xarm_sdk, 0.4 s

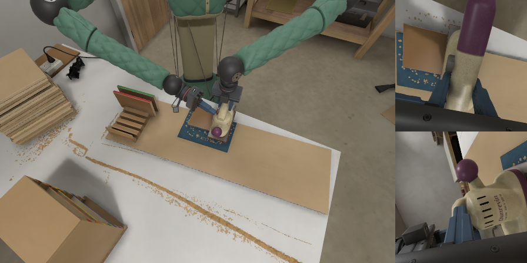R 821 6 971, 60 77 -22, -14 -18 -97, 0. L 790 63 960, 1 1 -100, 42 91 1, 34. Base. Camera 1306 -76 1669, -49 1 -87, 8 100 -3
right.set_servo_cartesian([820.8, 6.3, 971.4, -102.9, 0.1, -37.8])
right.set_gripper_position(0)
left.set_servo_cartesian([789.9, 63.4, 959.9, 179.6, 0.2, 155.5])
left.set_gripper_position(266)
base.move(0.0, 0.0, 0.0)

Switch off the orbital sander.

right.set_servo_cartesian([814.3, -12.1, 973.0, -102.7, 0.3, -38.3])
right.set_gripper_position(3)
left.set_servo_cartesian([787.1, 62.9, 954.2, 179.9, -0.2, 154.6])
left.set_gripper_position(189)
